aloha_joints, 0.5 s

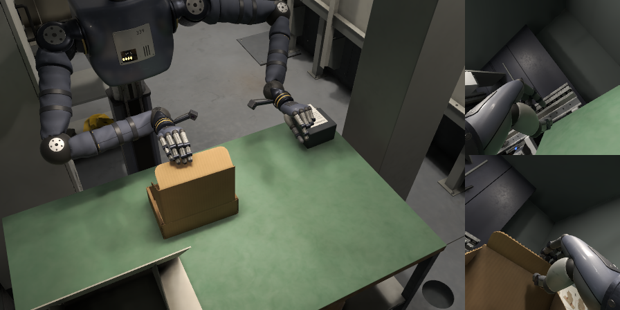R joints 56 22 -91 114 -47 -97 89, 559 -29 254, 91 -9 -41, 41 -4 91, 28, tips 15 25 124, 21 68 125, 4 68 125, -13 69 122, -28 71 109. L joints 36 76 -69 111 -57 -42 131, 582 360 182, 81 -4 -59, -59 3 -81, 14, tips 15 -26 125, 15 -67 125, 6 -43 74, -10 -40 66, -22 -39 60. Torso joints 805. Base. Camera 1371 -330 1150, -61 34 -71, 49 87 0
[0.630, 1.329, -1.211, 1.930, -0.993, -0.740, 2.279, 0.14, 0.015, -0.026, 0.125, 0.015, -0.067, 0.125, 0.006, -0.043, 0.074, -0.010, -0.040, 0.066, -0.022, -0.039, 0.060, 0.983, 0.392, -1.591, 1.984, -0.815, -1.696, 1.546, 0.29, 0.015, 0.025, 0.124, 0.021, 0.068, 0.125, 0.004, 0.068, 0.125, -0.013, 0.069, 0.122, -0.028, 0.071, 0.109, 0.805, 0.000, 0.000, 0.000]

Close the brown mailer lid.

[0.631, 1.327, -1.211, 1.927, -0.992, -0.738, 2.278, 0.15, 0.015, -0.026, 0.125, 0.015, -0.067, 0.125, 0.006, -0.044, 0.073, -0.010, -0.040, 0.066, -0.021, -0.039, 0.060, 1.004, 0.383, -1.477, 2.141, -0.613, -1.746, 1.381, 0.41, 0.015, 0.019, 0.124, 0.021, 0.075, 0.125, 0.004, 0.075, 0.125, -0.013, 0.076, 0.122, -0.028, 0.078, 0.109, 0.805, 0.000, 0.000, 0.000]
